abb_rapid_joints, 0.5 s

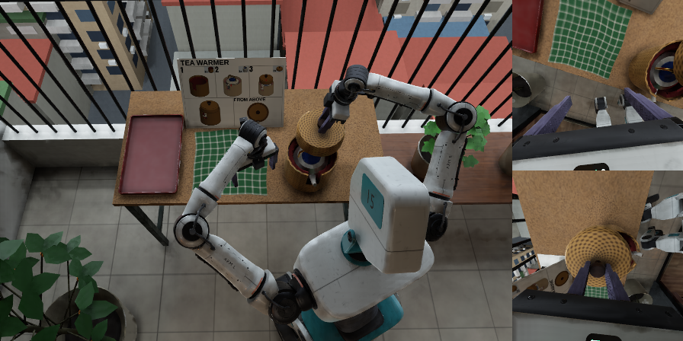R joints 132 38 -112 88 -56 84 -13, 497 -173 267, 12 17 -98, -85 52 -1, 35. L joints 118 29 -94 91 -66 99 -117, 450 119 239, 0 0 -100, 0 -100 0, 128. Torso joints 268. Base. Camera -9 341 1335, 38 -19 -90, -46 -89 -1
T_ROB_R: MoveAbsJ [131.7,38.1,-112.3,88.4,-56.5,84.4,-12.8], vmax, fine, tool0;
T_ROB_R: g_MoveTo 34.7;
T_ROB_L: MoveAbsJ [117.7,28.9,-94.0,90.6,-65.6,99.1,-117.1], vmax, fine, tool0;
T_ROB_L: g_MoveTo 128.0;
Set_torso [268.1];
Set_base [0.0,0.0,0.0];

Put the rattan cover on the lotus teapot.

T_ROB_R: MoveAbsJ [131.6,36.5,-108.8,93.8,-54.3,83.3,-12.4], vmax, fine, tool0;
T_ROB_R: g_MoveTo 25.1;
Set_base [-0.3,0.0,0.0];
